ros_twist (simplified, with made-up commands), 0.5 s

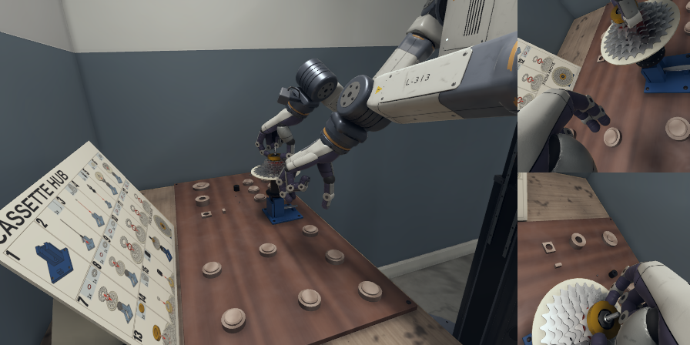R 539 12 997, 0 1 -100, 85 -52 0, 20, tips 17 23 106, 17 70 108, 6 45 63, -10 43 56, -22 41 51. L 462 178 963, 0 0 -100, -91 42 0, 61, tips 15 -8 124, 24 -85 125, 6 -85 125, -10 -40 66, -21 -39 60. Base. Camera 488 693 1210, 13 -93 -34, -99 -13 -5

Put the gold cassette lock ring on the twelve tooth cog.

right_twist: {linear: {x: 0.000, y: 0.001, z: 0.000}, angular: {x: -0.01, y: 0.00, z: 0.00}}
right_gripper: {position: 0.023}
right_thumb: {thumb_x: -0.003, thumb_y: -0.017, thumb_z: 0.004}
right_index: {index_x: -0.002, index_y: 0.020, index_z: 0.005}
right_middle: {middle_x: 0.000, middle_y: 0.000, middle_z: 0.000}
right_ring: {ring_x: 0.000, ring_y: 0.000, ring_z: 0.000}
right_little: {little_x: 0.000, little_y: 0.000, little_z: 0.000}
left_twist: {linear: {x: 0.000, y: 0.000, z: 0.000}, angular: {x: 0.00, y: 0.00, z: 0.00}}
left_gripper: {position: 0.062}
left_thumb: {thumb_x: 0.000, thumb_y: 0.000, thumb_z: 0.000}
left_index: {index_x: 0.000, index_y: 0.000, index_z: 0.000}
left_middle: {middle_x: 0.000, middle_y: 0.000, middle_z: 0.000}
left_ring: {ring_x: 0.000, ring_y: 0.000, ring_z: 0.000}
left_little: {little_x: 0.000, little_y: 0.000, little_z: 0.000}
cmd_vel: {linear: {x: 0.000, y: 0.000}, angular: {z: 0.000}}
